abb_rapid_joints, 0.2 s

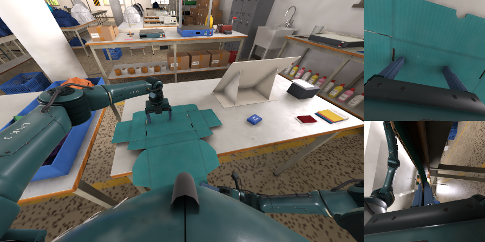R joints 39 50 -113 94 38 59 -110, 270 -81 758, 26 95 17, 32 8 -95, 3. L joints 83 16 -100 54 -88 76 52, 590 131 819, 1 0 -100, 23 -97 0, 100. Torso joints 357. Base. Head 1 45. Camera 106 1 1288, 71 1 -70, 2 -100 0
T_ROB_R: MoveAbsJ [39.0,50.2,-113.2,93.8,37.9,59.3,-110.1], vmax, fine, tool0;
T_ROB_R: g_MoveTo 2.7;
T_ROB_L: MoveAbsJ [83.3,16.4,-100.0,54.4,-88.3,76.4,51.9], vmax, fine, tool0;
T_ROB_L: g_MoveTo 100.2;
Set_torso [356.8];
Set_base [0.0,0.0,0.0];
Set_head [1.1,45.1];

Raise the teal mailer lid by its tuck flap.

T_ROB_R: MoveAbsJ [41.9,50.6,-112.2,95.1,38.2,56.5,-107.9], vmax, fine, tool0;
T_ROB_R: g_MoveTo 0.0;
T_ROB_L: MoveAbsJ [81.9,16.0,-100.4,53.6,-88.7,75.0,51.5], vmax, fine, tool0;
T_ROB_L: g_MoveTo 100.1;
Set_torso [355.7];
Set_base [0.2,0.1,0.0];
Set_head [1.1,44.9];
